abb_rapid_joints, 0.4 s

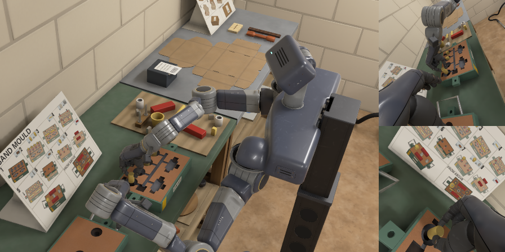R joints -17 80 -78 68 41 -86 72, 498 188 953, 0 0 -100, 99 16 0, 8, tips 15 30 124, 15 62 125, 7 45 62, -10 43 56, -22 42 51. L joints 78 72 -43 75 107 -115 -64, 390 423 1063, 6 -17 -98, -34 92 -17, 96, tips 15 12 123, 21 -106 124, 4 -106 125, -13 -107 122, -28 -104 102. Torso joints 551. Base. Camera -111 1221 2109, 29 -74 -61, -91 -41 7
T_ROB_R: MoveAbsJ [-16.6,80.3,-77.6,68.1,41.0,-86.3,72.0], vmax, fine, tool0;
T_ROB_R: g_MoveTo 8.2;
T_ROB_R: Set_thumb [15.0,30.3,124.0];
T_ROB_R: Set_index [15.4,61.8,124.9];
T_ROB_R: Set_middle [6.7,45.1,62.4];
T_ROB_R: Set_ring [-10.0,42.8,55.9];
T_ROB_R: Set_little [-21.7,41.6,51.3];
T_ROB_L: MoveAbsJ [77.6,72.0,-43.5,74.6,107.4,-115.2,-63.6], vmax, fine, tool0;
T_ROB_L: g_MoveTo 96.0;
T_ROB_L: Set_thumb [15.0,12.0,123.1];
T_ROB_L: Set_index [21.1,-105.7,124.2];
T_ROB_L: Set_middle [4.0,-106.2,125.3];
T_ROB_L: Set_ring [-12.5,-106.9,121.5];
T_ROB_L: Set_little [-28.1,-104.4,102.2];
Set_torso [550.7];
Set_base [0.0,0.0,0.0];

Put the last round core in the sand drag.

T_ROB_R: MoveAbsJ [-16.4,79.1,-78.1,68.3,40.1,-85.4,72.4], vmax, fine, tool0;
T_ROB_R: g_MoveTo 0.0;
T_ROB_R: Set_thumb [15.9,43.1,120.4];
T_ROB_R: Set_index [17.1,49.1,120.8];
T_ROB_R: Set_middle [6.6,45.2,62.4];
T_ROB_R: Set_ring [-10.1,43.1,55.7];
T_ROB_R: Set_little [-21.4,41.6,51.3];
Set_base [-0.1,0.0,0.0];
